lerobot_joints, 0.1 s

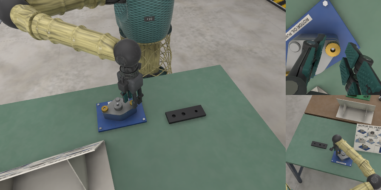R joints 104 42 78 105 98 85 -72, 731 -141 99, 1 0 -100, 72 70 1, 38. Torso joints 529. Camera 1170 -133 664, -63 5 -78, 11 99 -2
{"j1.pos": 103.6, "j2.pos": 42.3, "j3.pos": 78.4, "j4.pos": 105.4, "j5.pos": 98.4, "j6.pos": 84.7, "j7.pos": -72.4, "grip.pos": 34, "t1.pos": 529.3}

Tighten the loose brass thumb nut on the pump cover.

{"j1.pos": 102.8, "j2.pos": 42.4, "j3.pos": 79.4, "j4.pos": 105.6, "j5.pos": 97.6, "j6.pos": 85.3, "j7.pos": -98.1, "grip.pos": 34, "t1.pos": 530.4}
